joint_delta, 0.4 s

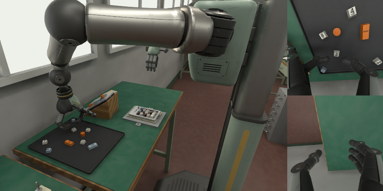R joints 125 65 -124 126 -80 10 59, 415 -334 172, -1 0 -100, 1 100 0, 72, tips 0 -45 145, 23 44 147, 0 44 147, -23 44 147. L joints 98 39 -122 85 -61 12 30, 573 273 31, -3 -8 -100, 28 96 -9, 25, tips 0 22 129, 23 -100 131, 0 -20 131, -23 -100 131. Torso joints 707. Base. Camera 51 759 479, 33 -85 -41, -93 -38 3

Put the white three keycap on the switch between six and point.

R499499500499500500500500t500500500i500500500m500500499r500501501 L488499499496509492500499t500499500i500498498m500501500r500497497 B500500500
